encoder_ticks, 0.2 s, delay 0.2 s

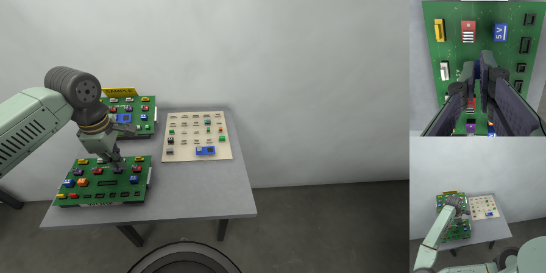R joints -82 100 76 121 74 96 61, 602 135 94, 0 -1 -100, -98 20 -1, 5. Torso joints 618. Base. Camera 234 -21 529, 67 -18 -72, -26 -96 0
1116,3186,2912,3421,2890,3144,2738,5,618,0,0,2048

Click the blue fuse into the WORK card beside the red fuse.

970,3149,2911,3421,2922,3170,2889,0,618,0,0,2048
